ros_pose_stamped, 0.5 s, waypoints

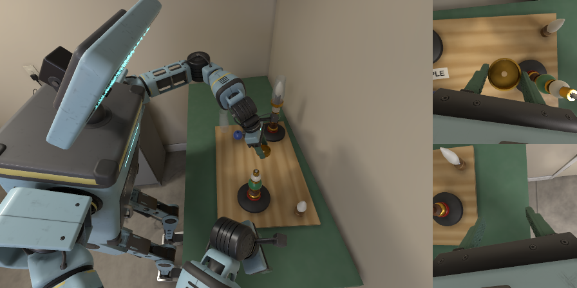R 502 -251 953, 40 8 -91, 16 -99 -1, 76. L 576 123 957, 37 -13 -92, -32 -95 0, 59. Base. Camera 419 -413 1598, -3 68 -74, 100 -4 -8
right_pose: {position: {x: 0.5022, y: -0.2514, z: 0.9533}, orientation: {x: -0.975, y: -0.079, z: -0.207, w: 0.023}}
right_gripper: {position: 0.0761}
left_pose: {position: {x: 0.5763, y: 0.1230, z: 0.9574}, orientation: {x: 0.966, y: -0.161, z: 0.198, w: 0.032}}
left_gripper: {position: 0.0594}
base: {forward: 0.0000, left: 0.0000, turn_left: 0.000}

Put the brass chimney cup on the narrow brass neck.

right_pose: {position: {x: 0.5020, y: -0.2514, z: 0.9535}, orientation: {x: -0.975, y: -0.079, z: -0.207, w: 0.023}}
left_pose: {position: {x: 0.4984, y: 0.0335, z: 1.0296}, orientation: {x: 0.956, y: -0.216, z: 0.194, w: 0.044}}
left_gripper: {position: 0.0534}
